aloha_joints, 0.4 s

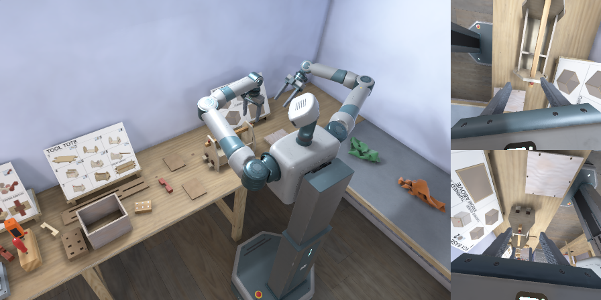R joints 112 71 -110 99 134 -71 -68, 555 -349 1182, 2 65 -76, -100 3 0, 76. L joints 98 1 -86 86 97 -94 13, 558 -123 1156, 1 0 -100, 96 29 1, 80. Torso joints 812. Base. Camera -553 834 2342, 58 -40 -71, -55 -83 3
[1.709, 0.017, -1.510, 1.509, 1.691, -1.634, 0.220, 0.62, 1.958, 1.243, -1.924, 1.733, 2.332, -1.248, -1.186, 0.59, 0.812, 0.000, 0.000, 0.000]

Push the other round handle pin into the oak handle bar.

[1.754, 0.167, -1.503, 1.776, 1.763, -1.627, 0.872, 0.62, 1.957, 1.244, -1.925, 1.732, 2.332, -1.248, -1.187, 0.59, 0.813, 0.000, 0.000, 0.000]
